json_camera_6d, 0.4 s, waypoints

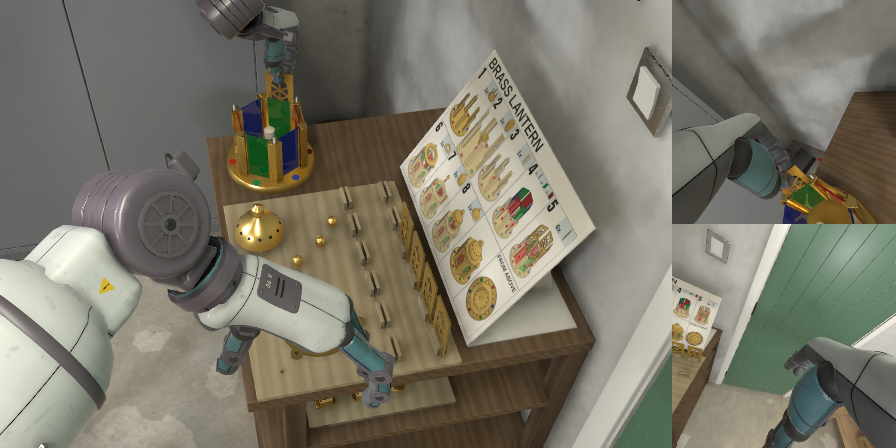R -35 142 779, -2 66 75, 99 11 -7, 119, tips 21 -14 152, 30 130 154, 6 130 155. L -104 -283 1481, 0 62 78, -36 73 -58, 0, tips 22 -49 153, 30 -67 154, 5 -66 154. Base. Camera 1109, 2 -66 -75
{"right": {"position": [-0.035, 0.142, 0.779], "rotation": [0.131, -0.740, 0.660, 0.991, 0.111, -0.072], "gripper": 0.119, "thumb": [0.021, -0.014, 0.152], "index": [0.030, 0.130, 0.154], "middle": [0.006, 0.130, 0.155]}, "left": {"position": [-0.104, -0.283, 1.481], "rotation": [0.933, 0.282, -0.222, -0.359, 0.731, -0.581], "gripper": 0.000, "thumb": [0.022, -0.049, 0.153], "index": [0.030, -0.067, 0.154], "middle": [0.005, -0.066, 0.154]}, "base": [0.000, 0.000, 0.000]}

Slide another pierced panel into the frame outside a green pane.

{"right": {"position": [-0.035, 0.142, 0.779], "rotation": [0.131, -0.740, 0.660, 0.991, 0.111, -0.072], "gripper": 0.119, "thumb": [0.021, -0.014, 0.152], "index": [0.030, 0.130, 0.154], "middle": [0.006, 0.130, 0.155]}, "left": {"position": [-0.105, -0.256, 1.513], "rotation": [0.933, 0.278, -0.227, -0.359, 0.731, -0.580], "gripper": 0.000, "thumb": [0.024, -0.070, 0.145], "index": [0.029, -0.053, 0.148], "middle": [0.007, -0.055, 0.149]}, "base": [0.000, 0.000, 0.000]}
